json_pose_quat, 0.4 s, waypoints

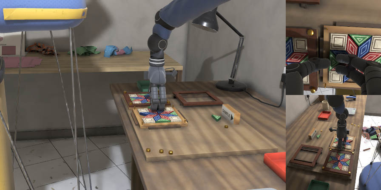R 488 124 43, 1 1 -100, -16 -99 -2, 12, tips 0 -19 158, 15 16 160, -15 16 160. Camera 3 -1044 497, 33 89 -30, 94 -34 3
{"arm": {"position": [0.488, 0.124, 0.043], "rotation": [0.008, -0.997, 0.081, -0.004], "gripper": 0.012, "thumb": [0.000, -0.019, 0.158], "index": [0.015, 0.016, 0.160], "middle": [-0.015, 0.016, 0.160]}}

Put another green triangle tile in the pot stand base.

{"arm": {"position": [0.488, 0.123, 0.040], "rotation": [0.009, -0.997, 0.080, -0.005], "gripper": 0.000, "thumb": [0.000, -0.015, 0.156], "index": [0.015, 0.012, 0.158], "middle": [-0.015, 0.012, 0.158]}}
